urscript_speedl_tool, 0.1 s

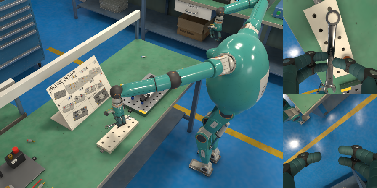R 599 1159 1987, -1 100 0, -35 -1 94, 30, tips 0 -24 130, 12 23 131, -12 23 130. L -117 1187 1098, 0 100 1, -51 -1 86, 7, tips 0 13 130, 12 -11 130, -12 -11 131. Base. Camera 1311, 1 66 75, 100 -1 0

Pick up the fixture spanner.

speedl(in_tool([0.000, 0.000, 0.000, 0.00, 0.00, 0.00]), a=5) # right
rq_move(195) # right
set_thumb([0.000, 0.000, 0.000]) # right
set_index([0.000, 0.000, 0.000]) # right
set_middle([0.000, 0.000, 0.000]) # right
speedl(in_tool([-0.126, 0.088, 0.005, 0.03, 0.02, -0.96]), a=5) # left
rq_move(255) # left
set_thumb([0.000, -0.004, -0.011]) # left
set_index([0.000, 0.000, 0.000]) # left
set_middle([0.000, 0.009, -0.005]) # left
set_base([0.000, 0.000, 0.00])
